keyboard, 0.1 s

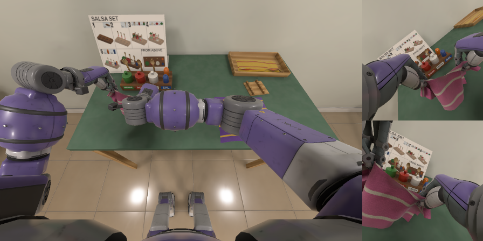R -149 434 363, -14 93 33, 21 -30 93, 0, tips 19 41 125, 28 50 126, 9 51 128, -13 47 122. L -284 372 368, 9 98 18, -23 20 -95, 0, tips 13 -41 125, 21 -52 126, 4 -50 125, -12 -47 121. Base. Head 0 60. Camera 552, 0 87 50, 100 0 0

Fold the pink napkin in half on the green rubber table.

R> d4 r4 q1 L> d3 r2
